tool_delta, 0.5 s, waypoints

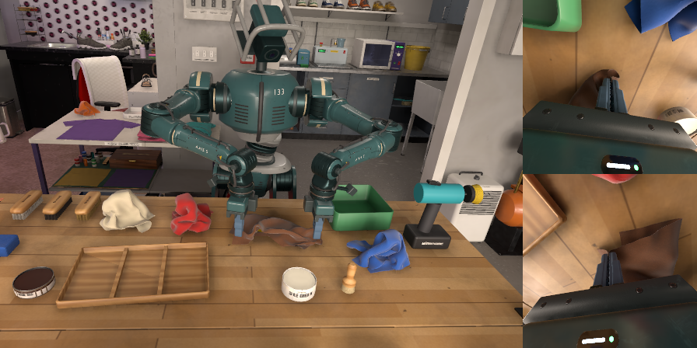R -30 570 833, -1 100 0, 18 0 98, 2. L 187 571 840, 0 100 1, 3 1 -100, 3. Base. Camera 604, 2 43 90, 100 -6 0

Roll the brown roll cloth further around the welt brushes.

R504494511500500492498 L500500500500500500497 B500500500
